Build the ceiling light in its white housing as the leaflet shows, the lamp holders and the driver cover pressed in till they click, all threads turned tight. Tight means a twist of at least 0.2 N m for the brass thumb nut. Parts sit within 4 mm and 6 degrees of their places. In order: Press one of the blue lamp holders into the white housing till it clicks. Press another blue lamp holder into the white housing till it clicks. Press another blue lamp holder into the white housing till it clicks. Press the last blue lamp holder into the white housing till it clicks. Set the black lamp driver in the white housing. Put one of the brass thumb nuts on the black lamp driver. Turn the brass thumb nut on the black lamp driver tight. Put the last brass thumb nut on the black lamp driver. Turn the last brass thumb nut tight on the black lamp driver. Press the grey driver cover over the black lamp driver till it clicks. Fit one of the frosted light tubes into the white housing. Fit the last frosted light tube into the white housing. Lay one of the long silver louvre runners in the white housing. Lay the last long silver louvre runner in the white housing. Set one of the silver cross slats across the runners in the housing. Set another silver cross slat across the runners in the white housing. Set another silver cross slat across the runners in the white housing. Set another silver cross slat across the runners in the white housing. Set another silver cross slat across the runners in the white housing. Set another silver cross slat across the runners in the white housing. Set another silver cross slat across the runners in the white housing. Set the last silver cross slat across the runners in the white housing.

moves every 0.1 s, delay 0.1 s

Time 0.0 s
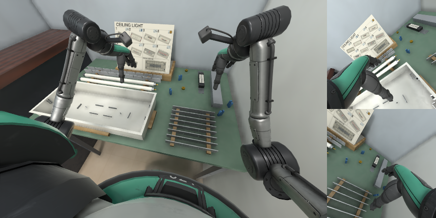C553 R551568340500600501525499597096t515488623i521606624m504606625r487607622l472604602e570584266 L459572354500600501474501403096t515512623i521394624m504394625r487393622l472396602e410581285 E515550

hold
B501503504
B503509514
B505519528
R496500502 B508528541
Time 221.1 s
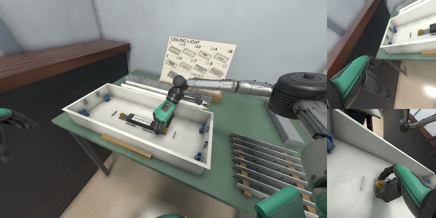C541 R506602332498600502452501412036t515523624i523570625m507579627r490540566l478539559e581535309 L402574293500600500532500405096t515512623i521394624m504394625r487393622l472396602e393583209 E481531

R500500499500438498500m499491498
R500499499500437498500e453497510
R499499499500438498500m500498500
R499499500500445498500e469494503
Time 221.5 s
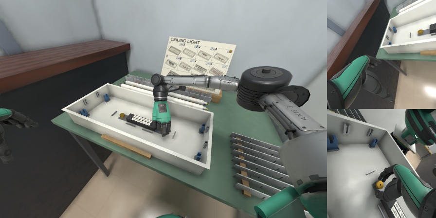C541 R506602332498600501538502408032t515523624i523570625m506571625r490540566l478539559e562534313 L402574293500600500532500405096t515512623i521394624m504394625r487393622l472396602e393583209 E481531

R500500499500467498500
hold
hold
hold
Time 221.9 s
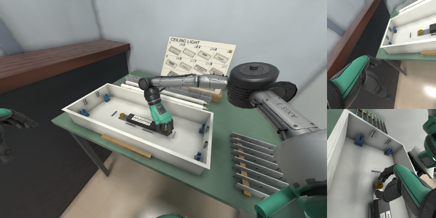C541 R506602332499600500563501422031t515523624i523570625m506570625r490540566l478539559e558533314 L402574293500600500532500405096t515512623i521394624m504394625r487393622l472396602e393583209 E481531

R500499500
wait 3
R499500500t500503500i501497500m500496500
R499500501t500505500i501496500m500495500
R499501501i500496500m500495500
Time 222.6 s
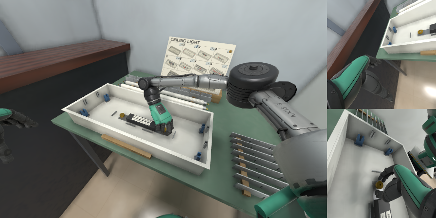C541 R506602332500600501563501422028t515525624i524568625m506568625r490540566l478539559e557533314 L402574293500600500532500405096t515512623i521394624m504394625r487393622l472396602e393583209 E481531

R500501500500504500500t500504500i500495500m500495500
R500501500501524500500t500504500i500498500m500499500
R501500500501547500500t500504500i500501500e523504498
R502500501500559501500t501503499i499497499m500496498
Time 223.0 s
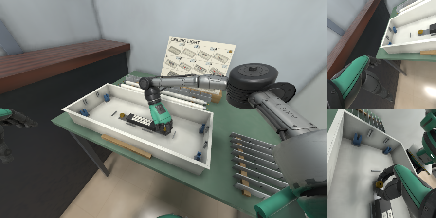C541 R506603332500600502544501410021t515530624i524565626m506565626r490540566l478539559e562535313 L402574293500600500532500405096t515512623i521394624m504394625r487393622l472396602e393583209 E481531

R502500501500561501500t502510497i498492498m500492497r500500498l501500498e543502492
R502500499500562501500t503517494i498488497m499489496r500500497
R503500499500562501500t503519494m499489496l501500497e554498482
R503500499500562501500t503519493i499489496r500500497
